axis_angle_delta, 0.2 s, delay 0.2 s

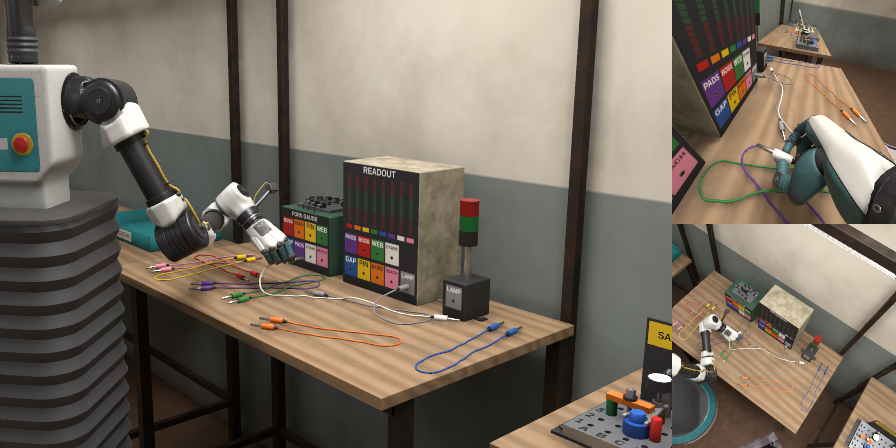R 302 -523 916, 29 -37 -88, -78 -62 0, 2, tips 18 34 106, 18 57 108, 7 45 63, -10 43 56, -22 42 51. Base. Camera -1595 -910 1435, 97 13 -21, 14 -99 0

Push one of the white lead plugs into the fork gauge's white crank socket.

position: 3.3 4.7 0.2; rotation: -0.09 -0.16 0.98 3.6; gripper: 0.0; thumb: 0.1 0.7 -0.3; index: 0.2 -0.8 -0.5; middle: 0.0 0.0 0.0; ring: 0.0 0.0 0.0; little: 0.0 0.0 0.0
